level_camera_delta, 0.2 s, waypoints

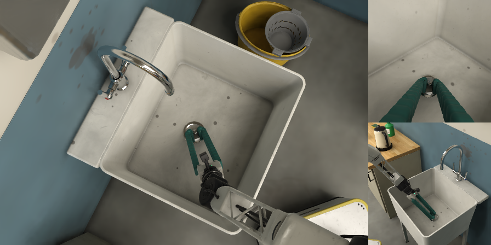R 33 1420 200, -14 82 56, 97 0 25, 17. Camera 2007, -1 98 17, 100 1 0

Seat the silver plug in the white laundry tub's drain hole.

R500500500500500500538
